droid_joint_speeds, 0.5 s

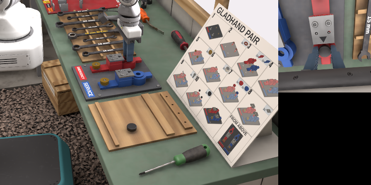R joints 29 25 120 0 35 -37, 451 -216 53, 1 0 -100, -14 99 0, 25. Torso joints 501. Base. Camera 193 -1447 775, 20 80 -57, 98 -20 5

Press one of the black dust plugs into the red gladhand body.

[0.00, -0.07, 0.01, 0.01, 0.04, -0.01, 0.63, 0.000, 0.000, 0.000, 0.000]
